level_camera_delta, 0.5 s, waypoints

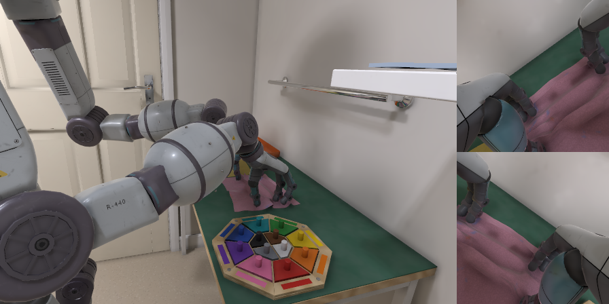R 129 368 680, 1 100 1, 94 -2 35, 53, tips 21 24 153, 30 91 156, 6 103 154. L 79 367 855, 1 100 0, -98 1 -22, 51, tips 21 -26 154, 29 -98 156, 6 -97 155. Base. Camera 1128, 1 31 95, 100 -3 0

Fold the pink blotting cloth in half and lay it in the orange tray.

R500505500500500500544t500469498i500519499m500508500 L500505500500500500551t500534497i500487499m500479498 B500500500
